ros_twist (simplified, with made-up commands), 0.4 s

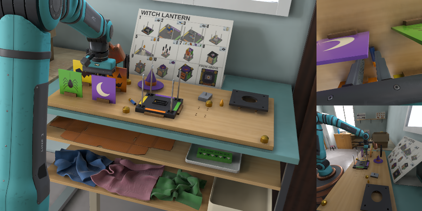R 705 137 41, 0 0 -100, -12 99 0, 22. Camera -422 -457 607, 86 27 -44, 33 -94 7

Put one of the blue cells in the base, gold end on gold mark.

twist: {linear: {x: 0.001, y: 0.021, z: -0.006}, angular: {x: 0.00, y: 0.00, z: 0.00}}
gripper: {position: 0.022}
